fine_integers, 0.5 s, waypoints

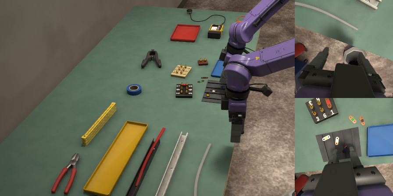R 557 -65 60, 25 -4 -97, -15 -99 0, 37. L 540 340 111, 0 0 -100, 0 -100 0, 94. Camera 644 1345 880, 14 -83 -55, -99 -13 -5
55688,-6463,6034,30878,-2385,3987,3686,54049,33964,11134,-31414,-2,1,9400

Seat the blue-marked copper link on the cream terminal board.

55647,-6381,3993,30881,-2367,4016,3686,54042,33907,11060,-31418,-1,6,9400
